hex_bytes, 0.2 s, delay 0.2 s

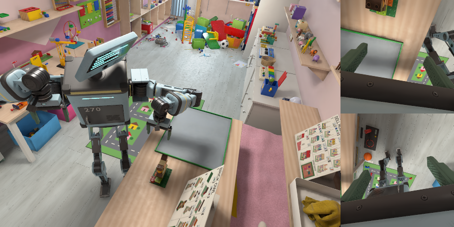R -468 655 674, 0 100 0, -98 0 -19, 110. L 0 857 810, 0 100 0, -94 0 33, 110. Base. Camera 1081, 5 65 76, 100 -8 0

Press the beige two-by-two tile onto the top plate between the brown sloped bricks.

8008008008008008000007FB809812800800800007800800800
